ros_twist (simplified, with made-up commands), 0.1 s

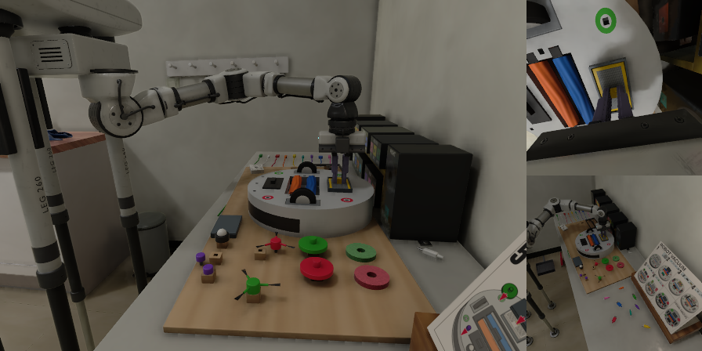R 803 64 104, 0 0 -100, 100 -2 0, 12. Base. Camera 720 -696 339, -15 95 -29, 99 15 -2

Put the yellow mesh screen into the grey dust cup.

twist: {linear: {x: -0.001, y: 0.000, z: -0.016}, angular: {x: 0.00, y: 0.01, z: -0.09}}
gripper: {position: 0.022}
cmd_vel: {linear: {x: 0.000, y: 0.000}, angular: {z: 0.00}}
